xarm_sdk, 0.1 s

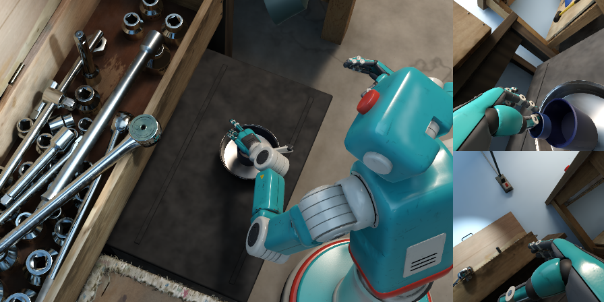R 366 -61 677, -3 99 13, 99 1 17, 63, tips 10 -8 81, 14 69 82, 3 70 83, -8 70 80, -19 69 68. L 425 152 403, 25 4 -97, -95 -15 -26, 28, tips 9 -27 82, 14 -36 83, 3 -95 74, -10 -75 81, -21 -68 68. Camera -225 482 1996, 37 -16 -91, -37 -93 1
right.set_servo_cartesian([365.8, -60.7, 676.9, 52.8, -77.7, -141.8])
right.set_gripper_position(850)
right.move_thumb(9.8, -7.6, 81.3)
right.move_index(13.9, 69.4, 82.1)
right.move_middle(2.6, 69.8, 82.7)
right.move_ring(-8.3, 70.1, 80.3)
right.move_little(-18.6, 68.6, 67.6)
left.set_servo_cartesian([425.3, 151.9, 403.0, -165.1, 0.1, -80.8])
left.set_gripper_position(377)
left.move_thumb(9.0, -27.4, 82.2)
left.move_index(14.4, -35.9, 83.0)
left.move_middle(3.2, -95.0, 73.8)
left.move_ring(-9.9, -75.3, 80.7)
left.move_little(-20.9, -67.8, 68.1)

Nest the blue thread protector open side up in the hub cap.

right.set_servo_cartesian([365.6, -60.5, 677.0, 53.1, -77.7, -142.1])
left.set_servo_cartesian([429.6, 143.4, 403.1, -165.0, -0.3, -82.6])
left.set_gripper_position(170)
left.move_thumb(10.8, -32.1, 80.8)
left.move_index(13.8, -32.2, 81.9)
left.move_middle(3.2, -95.1, 73.7)
left.move_ring(-9.8, -74.7, 80.7)
